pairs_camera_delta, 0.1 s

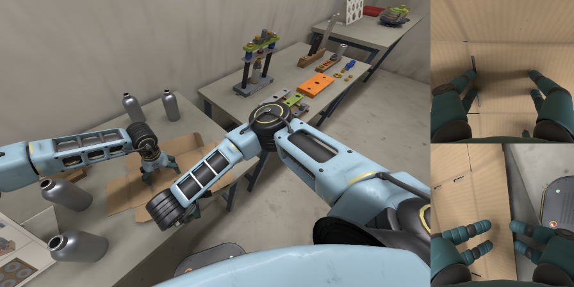R -87 192 567, 10 21 97, 29 93 -23, 23, tips 19 -22 109, 19 17 107, -19 24 110, -19 -23 109. L -205 117 617, -1 61 79, 91 -33 26, 86, tips 19 51 131, 19 -52 131, -19 -54 131, -19 59 130. Base. Camera 574, 0 -62 -79

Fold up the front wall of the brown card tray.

R: position x=+2 y=-1 z=+2 rotation rx=-0.5 ry=-7.8 rz=+14.4 grip=-4 thumb thumb_x=+0 thumb_y=+1 thumb_z=+0 index index_x=+0 index_y=-4 index_z=-3 middle middle_x=+0 middle_y=-1 middle_z=-1 ring ring_x=+0 ring_y=+0 ring_z=+0 | L: position x=-1 y=+11 z=+11 rotation rx=-1.3 ry=-0.3 rz=+0.4 grip=+2 thumb thumb_x=+0 thumb_y=+0 thumb_z=+0 index index_x=+0 index_y=-2 index_z=+0 middle middle_x=+0 middle_y=+3 middle_z=+0 ring ring_x=+0 ring_y=+0 ring_z=+0 | base forward=+0 left=+0 turn_left=+0.0
